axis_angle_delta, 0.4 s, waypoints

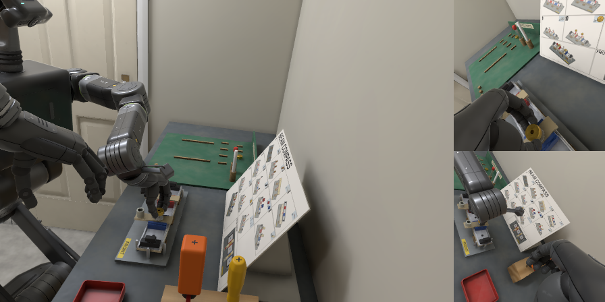R 518 -352 312, 0 0 -100, 64 77 0, 64, tips 14 7 124, 21 86 126, 4 87 125, -13 87 122, -27 89 109. L 520 -59 86, 11 -1 -99, -1 -100 1, 18, tips 15 -29 124, 23 -63 125, 6 -62 125, -10 -43 56, -22 -42 51. Base. Camera 846 -651 593, -23 87 -43, 94 31 11

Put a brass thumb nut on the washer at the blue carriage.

right position: 0.0 0.0 0.0; rotation: -0.84 -0.54 -0.05 0.1; gripper: 6.5; thumb: 0.0 0.0 0.0; index: 0.0 0.1 0.0; middle: 0.0 0.0 0.0; ring: 0.0 0.0 0.0; little: 0.0 0.0 0.0
left position: 0.0 0.0 -0.6; rotation: 0.80 -0.59 0.00 0.7; gripper: 0.4; thumb: 0.1 -1.3 -0.3; index: -0.1 0.7 -0.2; middle: -0.1 0.5 -0.2; ring: 0.0 0.1 0.0; little: 0.1 0.0 0.0
base: 0.0 0.0 0.0
